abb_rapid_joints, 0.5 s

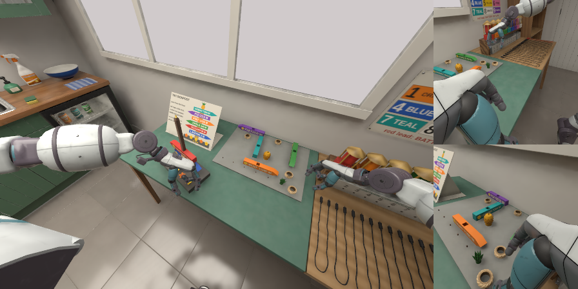R joints 50 76 -63 107 86 -30 17, 590 -353 133, -9 40 -91, 98 21 -1, 34, tips 22 20 153, 22 95 155, 8 54 93. L joints 74 75 -89 124 113 -46 -24, 389 198 190, -44 -23 -87, -47 88 1, 35, tips 21 -20 153, 21 -96 154, 9 -55 93. Torso joints 548. Base. Head 12 46. Camera 134 17 749, 68 15 -71, 22 -98 0
T_ROB_R: MoveAbsJ [50.4,75.9,-62.7,106.6,86.1,-30.0,17.4], vmax, fine, tool0;
T_ROB_R: g_MoveTo 34.0;
T_ROB_R: Set_thumb [21.7,20.3,153.2];
T_ROB_R: Set_index [21.8,95.2,154.9];
T_ROB_R: Set_middle [8.5,54.2,93.0];
T_ROB_L: MoveAbsJ [74.3,75.5,-88.6,123.8,113.5,-46.3,-23.6], vmax, fine, tool0;
T_ROB_L: g_MoveTo 35.0;
T_ROB_L: Set_thumb [21.2,-19.8,153.2];
T_ROB_L: Set_index [21.3,-95.9,154.4];
T_ROB_L: Set_middle [8.6,-54.5,93.0];
Set_torso [548.3];
Set_base [0.0,0.0,0.0];
Set_head [12.5,45.6];

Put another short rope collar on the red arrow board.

T_ROB_R: MoveAbsJ [47.5,72.1,-64.9,100.4,95.5,-25.3,6.1], vmax, fine, tool0;
T_ROB_R: g_MoveTo 33.7;
T_ROB_R: Set_thumb [21.9,20.1,153.2];
T_ROB_R: Set_middle [8.4,54.5,92.5];
T_ROB_L: MoveAbsJ [74.4,75.5,-88.6,123.9,113.5,-46.3,-23.6], vmax, fine, tool0;
T_ROB_L: g_MoveTo 35.3;
T_ROB_L: Set_thumb [21.2,-20.4,153.2];
T_ROB_L: Set_index [21.3,-96.1,154.4];
T_ROB_L: Set_middle [8.5,-54.8,92.6];
Set_base [0.0,0.2,0.0];
Set_head [12.4,45.6];
